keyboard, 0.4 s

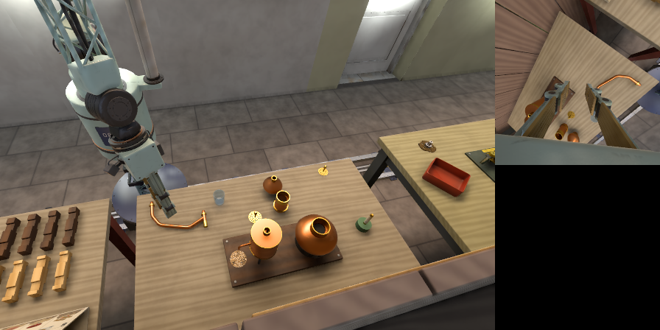R -222 696 395, 20 96 -20, -64 28 71, 44. Base. Camera 1027, 4 78 63, 100 -5 0

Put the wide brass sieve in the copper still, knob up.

> d35 f23 w17 k3 q15 j5
